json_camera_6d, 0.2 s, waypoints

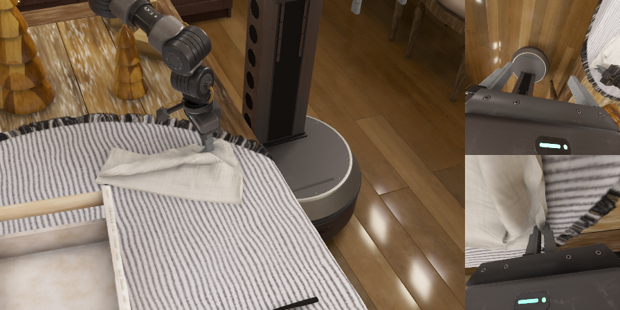R -59 -25 1525, 13 67 73, -45 -61 65, 8. L 322 -333 1381, -3 73 68, -92 25 -31, 110. Camera 1037, 3 -73 -68
{"right": {"position": [-0.059, -0.025, 1.525], "rotation": [-0.884, 0.413, -0.219, -0.448, -0.614, 0.650], "gripper": 0.008}, "left": {"position": [0.322, -0.333, 1.381], "rotation": [0.400, 0.635, -0.661, -0.916, 0.250, -0.314], "gripper": 0.110}}

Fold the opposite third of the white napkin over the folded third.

{"right": {"position": [-0.062, -0.028, 1.529], "rotation": [-0.885, 0.411, -0.217, -0.446, -0.618, 0.648], "gripper": 0.006}, "left": {"position": [0.322, -0.333, 1.381], "rotation": [0.400, 0.635, -0.661, -0.916, 0.250, -0.314], "gripper": 0.110}}
